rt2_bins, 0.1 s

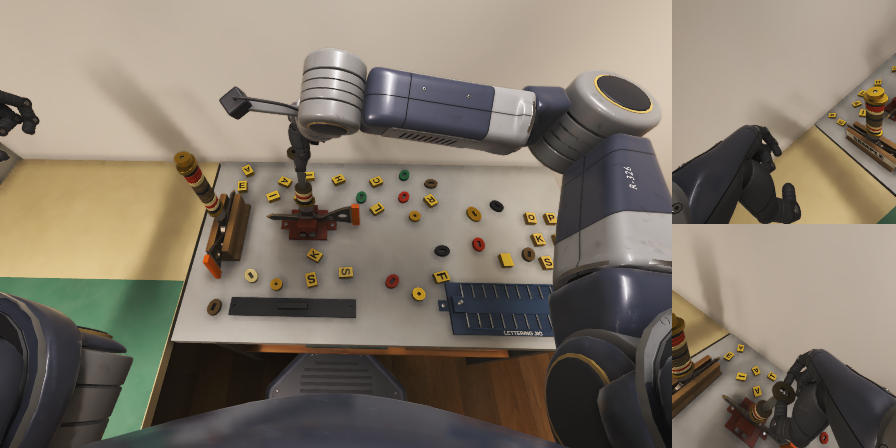R 467 78 1015, -3 17 -98, 99 14 0, 12, tips 17 28 107, 17 65 108, 6 45 63, -10 43 56, -22 41 51. L 419 499 1079, -1 -9 -100, -98 18 0, 26, tips 16 -19 107, 16 -75 108, 6 -44 74, -10 -40 66, -21 -39 59. Base. Head 1 60. Camera 100 3 1409, 50 1 -87, 2 -100 0

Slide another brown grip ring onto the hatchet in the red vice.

0 128 128 123 133 128 128 255 128 128 128 128 128 128 128 128 128 128 128 128 128 128 128 128 128 128 128 128 128 188 128 128 128 128 128 128 128 128 128 128 128 128 128 128 128 128 128 128 128 128
